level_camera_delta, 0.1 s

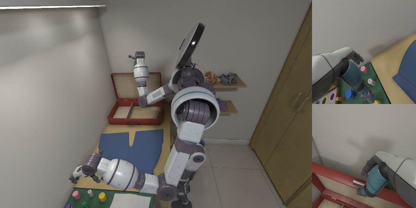R -260 586 1550, -34 94 7, 9 -5 99, 46, tips 22 14 154, 30 77 154, 6 83 155. L -492 899 499, 0 100 0, 100 0 -9, 119, tips 21 13 152, 30 -130 154, 6 -130 154. Base. Camera 1056, -3 56 83, 100 6 0

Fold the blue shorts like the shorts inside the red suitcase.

R500500500500500500522t499491500i500519500m500514500 L500501500
